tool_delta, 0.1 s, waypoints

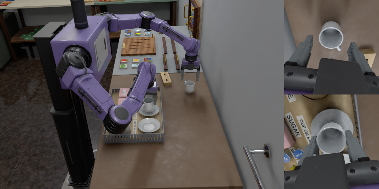R -7 835 1182, 2 98 19, 99 0 -10, 57. L 239 839 1409, 0 100 0, -99 0 16, 76. Base. Camera 937, -3 56 83, 100 5 0

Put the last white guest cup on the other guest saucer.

R500501502500500500494 L500500500500500500500 B500500501
